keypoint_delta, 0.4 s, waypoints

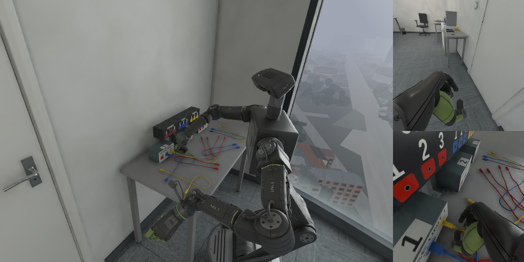R -109 834 1239, -46 89 4, 50 22 84, 11, tips 17 29 107, 18 65 108, 6 44 74, -10 40 66, -22 39 60. L -141 708 522, -56 77 31, 49 0 87, 11, tips 17 -28 106, 18 -66 108, 6 -43 74, -10 -40 66, -22 -39 60. Base. Camera 1609, 2 46 89, 100 -5 0

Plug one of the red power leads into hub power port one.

R538472464505504509508500518t500499500i500501500m500500500r500501499l500500500 L500500500502500504498500496t500500500i500500500m500500500r500499499l501500499 B500500500
